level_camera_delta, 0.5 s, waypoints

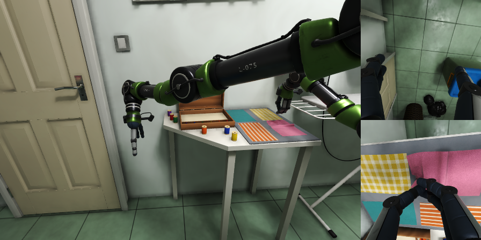R 543 343 894, -1 99 12, 7 12 -99, 0, tips 0 0 143, 12 1 146, -12 1 145. L -206 382 662, 0 100 0, 7 0 -100, 126, tips 0 75 145, 12 -74 147, -12 -74 147. Base. Camera 1200, -1 39 92, 100 4 0

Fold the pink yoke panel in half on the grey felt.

R502478466514500501500t500498500i500503501m500502500 L500500500500500500500 B500500500
